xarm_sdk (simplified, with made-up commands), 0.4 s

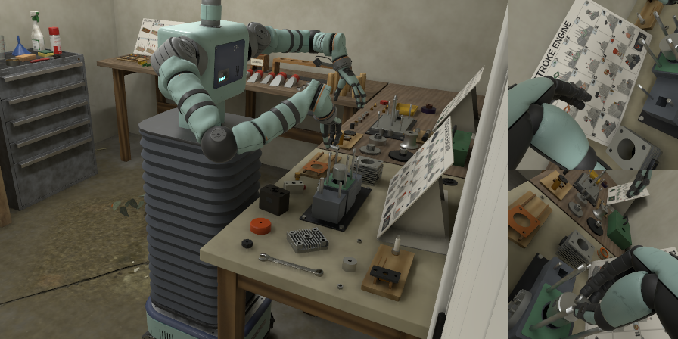R 449 -38 217, 3 9 -100, 24 97 9, 7, tips 13 30 104, 17 49 105, 4 49 105. L 419 219 278, 0 0 -100, -91 41 0, 81, tips 13 14 101, 18 -93 102, 3 -93 103. Base. Camera 817 -1274 694, -41 82 -41, 89 46 3
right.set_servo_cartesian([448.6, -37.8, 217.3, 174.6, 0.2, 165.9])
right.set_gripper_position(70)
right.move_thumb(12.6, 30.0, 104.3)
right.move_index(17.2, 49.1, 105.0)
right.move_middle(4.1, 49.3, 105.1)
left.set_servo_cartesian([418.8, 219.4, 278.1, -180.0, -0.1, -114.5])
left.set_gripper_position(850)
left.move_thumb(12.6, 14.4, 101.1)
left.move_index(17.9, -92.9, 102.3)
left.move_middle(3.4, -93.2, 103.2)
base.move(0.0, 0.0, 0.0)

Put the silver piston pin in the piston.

right.set_servo_cartesian([420.1, 0.3, 176.1, 175.1, 0.0, 177.9])
right.set_gripper_position(0)
right.move_thumb(13.7, 43.8, 99.8)
right.move_index(16.9, 41.0, 101.9)
right.move_middle(3.8, 43.9, 102.8)
left.set_servo_cartesian([418.7, 219.7, 278.2, -180.0, -0.1, -114.5])
left.move_thumb(12.5, 14.4, 100.6)
left.move_index(17.9, -93.1, 102.2)
left.move_middle(3.4, -93.4, 103.5)
base.move(-0.1, 0.0, 0.0)
